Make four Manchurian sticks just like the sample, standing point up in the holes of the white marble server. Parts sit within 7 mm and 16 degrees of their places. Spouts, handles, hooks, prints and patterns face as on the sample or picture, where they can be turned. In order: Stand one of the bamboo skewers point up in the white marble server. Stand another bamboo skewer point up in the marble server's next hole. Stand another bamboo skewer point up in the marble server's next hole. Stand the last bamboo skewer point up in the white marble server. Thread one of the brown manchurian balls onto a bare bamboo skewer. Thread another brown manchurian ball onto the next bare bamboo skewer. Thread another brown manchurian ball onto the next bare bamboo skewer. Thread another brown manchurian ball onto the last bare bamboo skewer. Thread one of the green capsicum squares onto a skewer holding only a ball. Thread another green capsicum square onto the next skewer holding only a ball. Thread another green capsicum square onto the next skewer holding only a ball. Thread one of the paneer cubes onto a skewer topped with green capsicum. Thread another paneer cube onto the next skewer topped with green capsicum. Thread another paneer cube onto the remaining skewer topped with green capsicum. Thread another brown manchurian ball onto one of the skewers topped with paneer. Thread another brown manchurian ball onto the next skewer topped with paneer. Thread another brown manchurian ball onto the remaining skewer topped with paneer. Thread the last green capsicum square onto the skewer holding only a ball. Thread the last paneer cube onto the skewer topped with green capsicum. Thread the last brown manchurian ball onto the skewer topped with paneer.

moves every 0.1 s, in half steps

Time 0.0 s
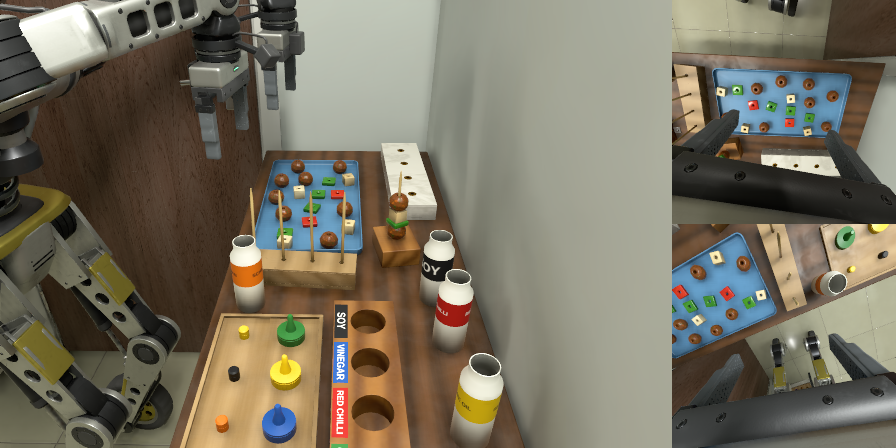C532 R458581433500600500480500402110e414536377 L474581486500600500520500598110e431538543

L500500500500500500460
R501500499 L501500501501490499460
R503498494500502500500 L504498501501476496460
R503498489 L507498501503456491460
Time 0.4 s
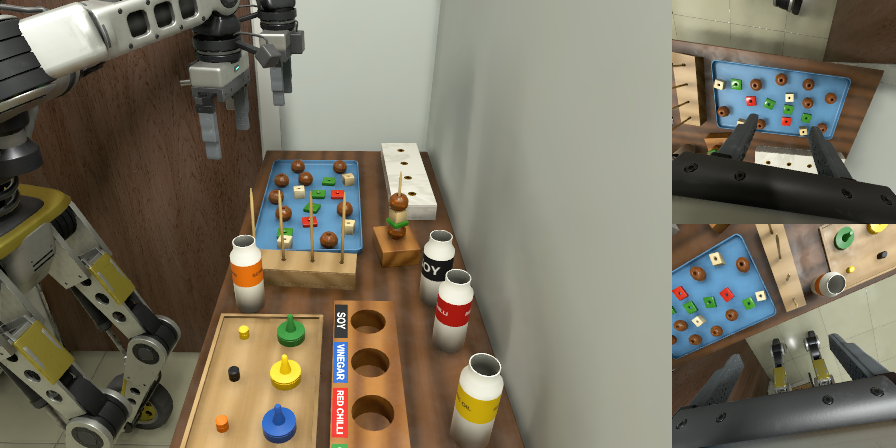C532 R458580432500600500479500402110e414536376 L475580487502600501507499600050e431537543

R504498484503504500500 L510498504504436487463
R507496482503506500500 L511496505503424483500
R507496479503506500500 L511496505498420482500
R505496480501506499500 L511496505497420480500e492486503
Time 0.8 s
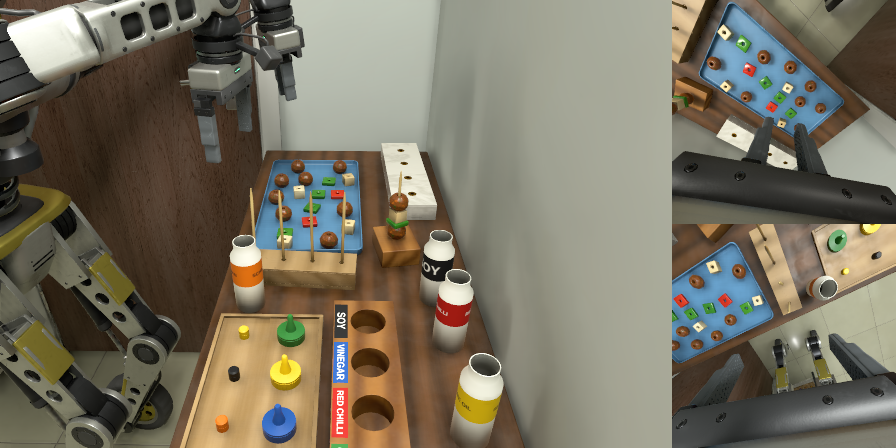C532 R460580428500600502476502403110e413536373 L477580488513599506452501588028e430536543

R504496482501504499500 L511494505495420479500e492482500
R505496480503504500500 L511492503493420479500e493484499
R505496480503506500500 L511492503488422478500e494488500
R505496480501506499500 L511492503487422476500e493488502
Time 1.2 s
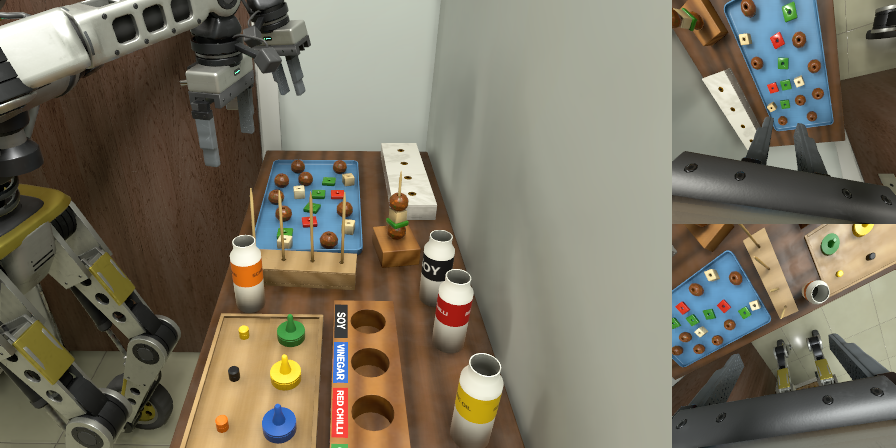C532 R461579424501600504472504404110e412536370 L480578488524596511412517545028e428532543

R505496480501506499500 L511490503484422476500
R505498480501506501500 L513490501481422473500
R505498480501506501500 L513490501480424472500
R504496479501504499500 L511488500477426472500
